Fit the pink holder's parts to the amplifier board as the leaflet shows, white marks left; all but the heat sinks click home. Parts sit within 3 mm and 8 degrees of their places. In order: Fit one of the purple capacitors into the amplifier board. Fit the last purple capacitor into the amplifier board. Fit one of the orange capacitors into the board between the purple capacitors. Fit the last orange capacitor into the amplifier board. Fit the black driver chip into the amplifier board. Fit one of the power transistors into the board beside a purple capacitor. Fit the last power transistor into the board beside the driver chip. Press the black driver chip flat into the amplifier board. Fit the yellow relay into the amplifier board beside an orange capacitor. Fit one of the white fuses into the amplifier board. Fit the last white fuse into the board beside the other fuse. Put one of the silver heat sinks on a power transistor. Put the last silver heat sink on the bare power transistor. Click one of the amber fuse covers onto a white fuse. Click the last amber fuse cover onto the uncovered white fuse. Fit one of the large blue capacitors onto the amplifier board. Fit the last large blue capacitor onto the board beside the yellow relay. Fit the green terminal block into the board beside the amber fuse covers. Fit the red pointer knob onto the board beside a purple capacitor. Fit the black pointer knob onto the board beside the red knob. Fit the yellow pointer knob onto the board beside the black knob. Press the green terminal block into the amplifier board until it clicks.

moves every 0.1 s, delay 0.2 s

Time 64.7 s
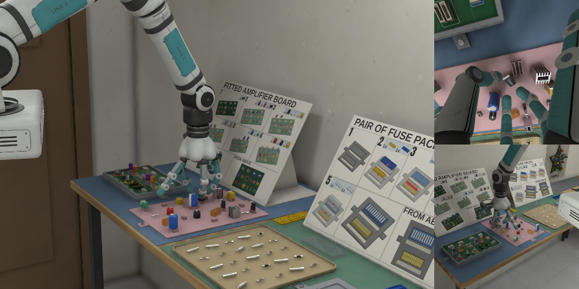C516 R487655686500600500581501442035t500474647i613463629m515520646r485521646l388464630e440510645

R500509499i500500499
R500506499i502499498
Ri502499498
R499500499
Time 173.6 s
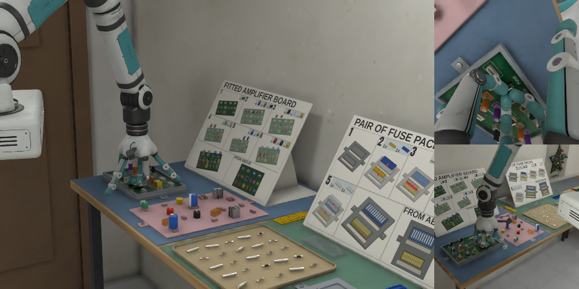C516 R445659707499600500448499586006t500490632i602467638m508509633r493509633l393465634e419508661

Rt500498500i508498493l496499496
Ri504499496
Ri506498494l497499498
Ri506498494
Ri505498495l496499496
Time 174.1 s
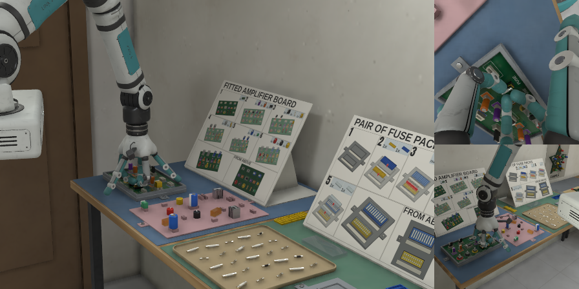C516 R445659707499600500448499586012t500487632i608465634m508511633r492511633l392465634e419508661

Rl497499497
Ri502499498
hold
R500496498
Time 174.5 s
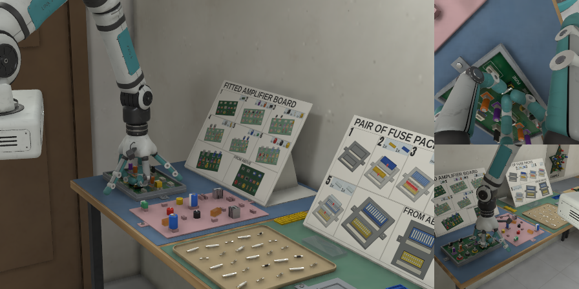C516 R445659707499600500448499586012t500486632i609465633m508511633r492511633l388464630e419508661

R499493499t500501501i505499496m499498500r501498500
R497494500t500505501m497496500r503495500
R496497502t500505500i504499496m497496500
R497498501t500506499m497495499r504495499
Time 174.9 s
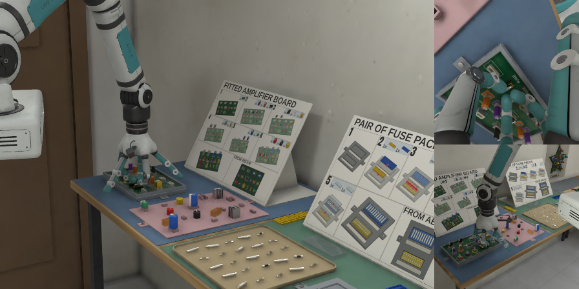C516 R445657707499600500448499586010t500487633i610464632m508511633r492511633l388464630e419507660

Rt500506500m496495501r505495501
Rt500501500m497498500r503498500
Rt500502498i498501502m496498497r504498497l502500502
Rt500503497i495501504m496497496r504497496l505501504
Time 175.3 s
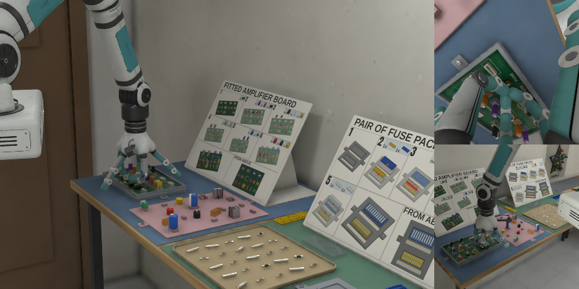C516 R444657707499600500448499586000t500494634i613464629m507506635r494506635l388464630e418507660

R499502499i495501505
R499505499t500503499i495501504
R500506499i495502504l504502503
R500505499i497501502
